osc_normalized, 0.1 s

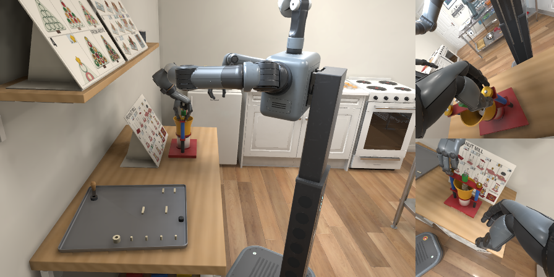R 514 -256 272, -32 13 -94, 83 51 -21, 40, tips 17 18 124, 26 75 125, 6 75 124, -15 75 121. L 558 53 227, 0 0 -100, 76 65 0, 24, tips 16 -23 124, 25 -65 126, 6 -63 125, -13 -42 57. Base. Camera -258 1271 739, 44 -81 -40, -87 -49 3

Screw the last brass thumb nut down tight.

[0.000, 0.000, 0.000, 0.000, 0.000, 0.000, 0.17, 0.000, 0.000, 0.000, 0.000, 0.000, 0.000, 0.000, 0.000, 0.000, 0.000, 0.000, 0.000, 0.004, -0.001, 0.004, 0.006, 0.000, 0.309, 0.41, 0.000, 0.014, 0.000, 0.001, -0.013, 0.001, 0.000, -0.009, 0.001, 0.000, 0.000, 0.000, 0.000, 0.000, 0.000]
